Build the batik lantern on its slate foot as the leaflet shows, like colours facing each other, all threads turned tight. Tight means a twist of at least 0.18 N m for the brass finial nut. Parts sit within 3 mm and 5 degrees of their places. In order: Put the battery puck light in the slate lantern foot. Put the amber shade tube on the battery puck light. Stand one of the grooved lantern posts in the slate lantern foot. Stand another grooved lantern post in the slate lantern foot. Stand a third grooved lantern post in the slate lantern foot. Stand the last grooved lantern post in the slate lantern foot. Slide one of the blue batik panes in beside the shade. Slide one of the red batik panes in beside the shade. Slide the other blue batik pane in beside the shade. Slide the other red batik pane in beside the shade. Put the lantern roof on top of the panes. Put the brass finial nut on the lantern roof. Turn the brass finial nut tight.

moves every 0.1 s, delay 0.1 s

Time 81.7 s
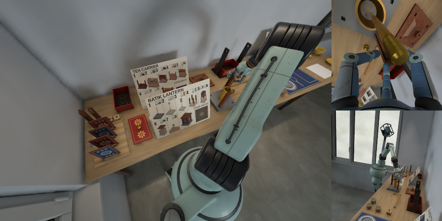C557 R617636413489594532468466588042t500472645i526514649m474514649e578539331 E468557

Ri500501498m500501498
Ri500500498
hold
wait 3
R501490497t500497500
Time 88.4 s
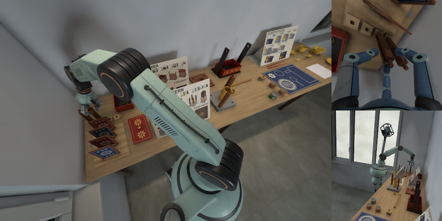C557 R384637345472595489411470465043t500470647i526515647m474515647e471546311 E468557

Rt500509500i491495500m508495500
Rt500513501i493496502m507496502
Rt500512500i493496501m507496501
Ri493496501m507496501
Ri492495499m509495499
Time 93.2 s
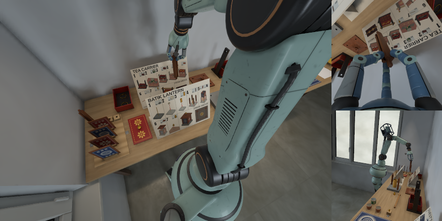C557 R514585396493595531427474563019t500485647i517508651m483508651e531505294 E468557

R561501511500515500500
R562503510500515500500
R561505509499514501500
R562509508499513502500
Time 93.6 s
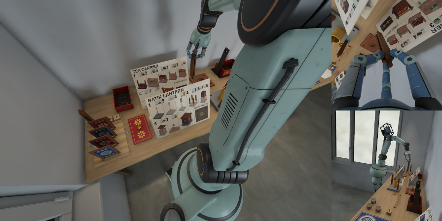C557 R541586400498595531443473578019t500485647i517508651m483508651e536506297 E468557

R562514507499512504500
R560518505499510505500
R558524504499509505500
R555530503499508505500
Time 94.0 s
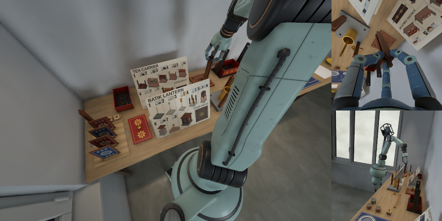C557 R564593403496595530456471585019t500485647i517508651m483508651e542508303 E468557

R548538502499506505500
R541544501499505504500
R530545501499503503500
R520544500500502502500
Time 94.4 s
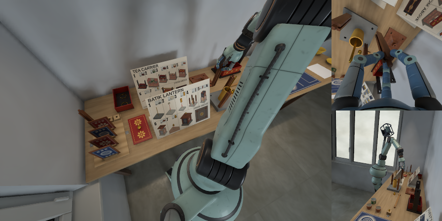C557 R585612404491595528466470589019t500485647i517508651m483508651e555517316 E468557

R511539499
R506532499500501500500
R503523500
R501515500
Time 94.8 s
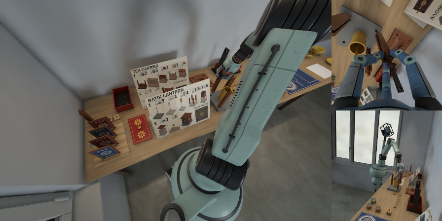C557 R588625404490595529468470590019t500485647i517508651m483508651e559521320 E468557

R500508499
hold
hold
hold
R500501500
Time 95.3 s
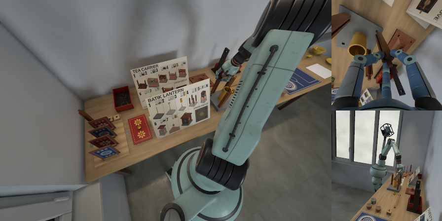C557 R589628403490595529468470590019t500485647i517508651m483508651e560522322 E468557

R500502500
R500504499500500501500
R500505499
R500505499
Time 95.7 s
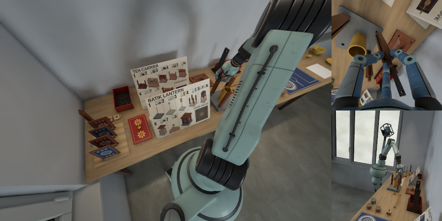C557 R588630403490595529468470590019t500485647i517508651m483508651e560523322 E468557

R500505500
R500505500
R500505500
R500505500
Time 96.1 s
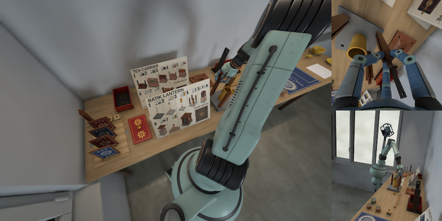C557 R588632403490595529468470590019t500485647i517508651m483508651e561523323 E468557

R500505499501499500500
R500505499501498500500
R500504498501498500500
R500505499
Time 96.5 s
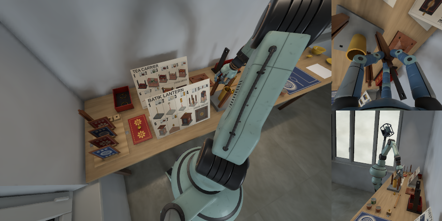C557 R588634403489595529466469589019t500485647i517508651m483508651e561524323 E468557

R500505500
R500504500
hold
hold
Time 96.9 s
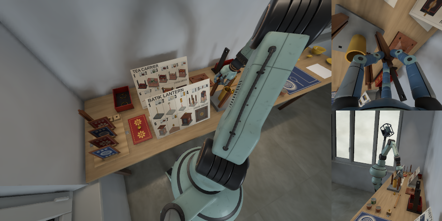C557 R588636403489595530466468589019t500485647i517508651m483508651e562525324 E468557

hold
Rt500489499i508505500m492505500
Rt500491497i507504499m493504499
R500500500t500491497i507504499m493504499
Rt500494501i507504499m494504499
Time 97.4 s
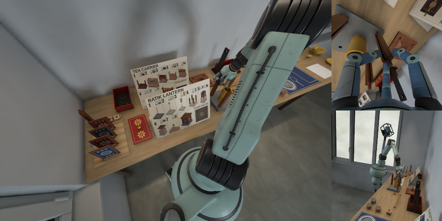C557 R588636403489595530466468589034t500476644i522512650m477511650e562525324 E468557

Rt500497502i504503498m496503498
Ri502502498m498502498
Rt500501501i500501498m499502498
hold
Rm500501499
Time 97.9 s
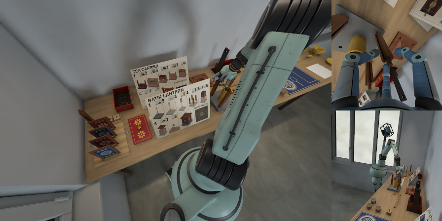C557 R588636403489595530466468589041t500473647i526515647m474515647e562525324 E468557

Ri501501499
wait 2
R501491497t500497500
R502479493
R502467491
R500461490500499499500
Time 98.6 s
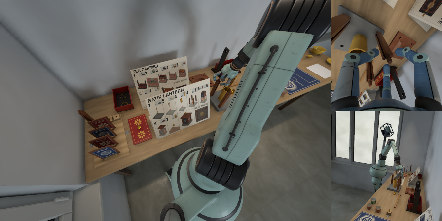C557 R589630401489595530466468589044t500471647i526515647m474515647e560521319 E468557

R491457488500498497500
R479456487500498496500
R463460485500496495500
R452467483500494493500
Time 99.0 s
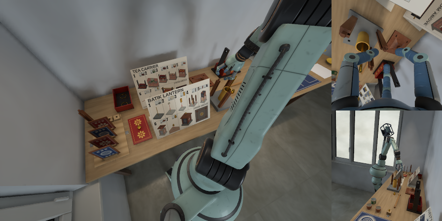C557 R583612395493595530462469587044t500470647i526515647m474515647e550511307 E468557

R445474483500492493500
R441480483499491494500
R440485483499490495500
R438488483500488495500
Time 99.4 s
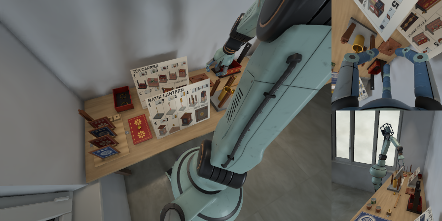C557 R559601388499595530449474582044t500470647i526515647m474515647e538504292 E468557

R438491484500487497500
R438493484499486498500
R439495485499486499500
R438497485499485500500
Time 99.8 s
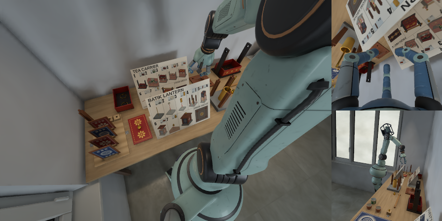C557 R536598381499595530435477572044t500470647i526515647m474515647e534502284 E468557

R437498485499484501500
R437500485499484502500
R438501485500483502500
R438501485500483501500
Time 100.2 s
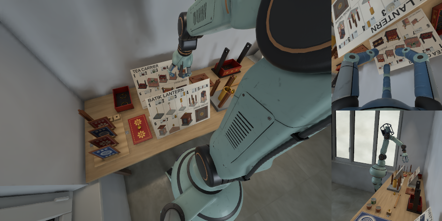C557 R509597374493596529420478556044t500470647i526515647m474515647e532502280 E468557

R438501485500483501500
R437502486500483501500
R436503486500483501500
R437504485500483501500
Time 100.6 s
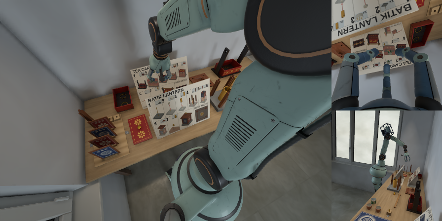C557 R483597368487595527409477535044t500470647i526515647m474515647e529502282 E468557

R438505485500483502500
R437505485501483502500
R436506486501484501500
R436507486501485501500
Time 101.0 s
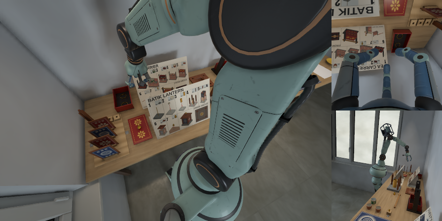C557 R453598360479595524403477508044t500470647i526515647m474515647e518506289 E468557

R436508485500485502500
R438508485499485502500
R438510486498485502500
R438511487496486503500
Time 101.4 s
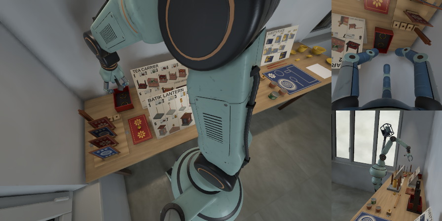C557 R429601354475595520403476490044t500470647i526515647m474515647e508510293 E468557

R437513487494487502500
R438516487493488502500
R439519487492489501500
R441522487491490501500
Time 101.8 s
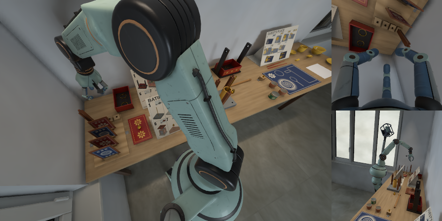C557 R403606348471595507407473474044t500470647i526515647m474515647e491521300 E468557

R449526489491492500500
R458528490492494500500
R471526494495496500500
R483522496497497501500
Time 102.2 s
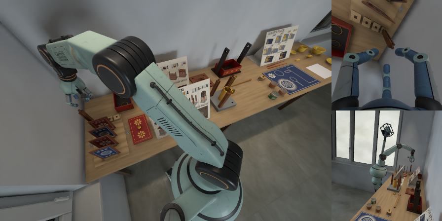C557 R379617342472596491411471466044t500470647i526515647m474515647e471544307 E468557

R492516498
R496510499
R498504500
hold
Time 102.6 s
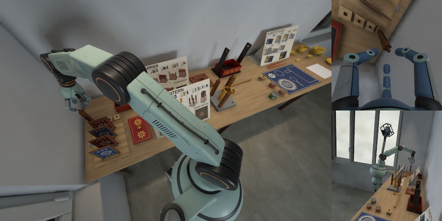C557 R376623341472595489412470464044t500470647i526515647m474515647e468547308 E468557

hold
hold
R499506500500501500500
R498512499
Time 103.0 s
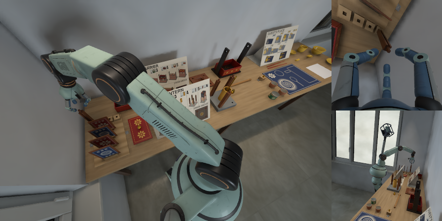C557 R375623341471595489411469465044t500470647i526515647m474515647e468548308 E468557

R496520498499501499500
R494524498
R493525498500501500500
R494521498
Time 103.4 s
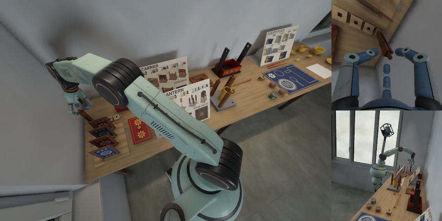C557 R373633340472595489411470466044t500470647i526515647m474515647e465553309 E468557

R497515498
R498508499
R499504499
hold
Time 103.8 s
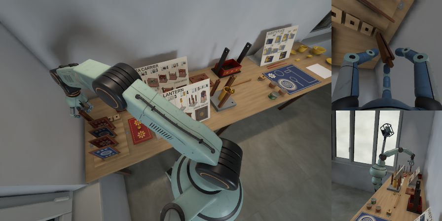C557 R372637340472595489411470466044t500470647i526515647m474515647e464555309 E468557

R500500500
hold
Rt500509500i492495500m509495500
Rt500513501i493496502m507496502
Rt500512500i493496502m507496502
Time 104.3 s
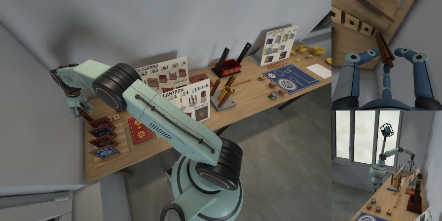C557 R372637340472595489411470466031t500478647i522512647m479512648e464555309 E468557

Ri493496501m507496501
Ri492495500m509495499
Ri491495499m510494498
Rt500502499i491496499m511494497
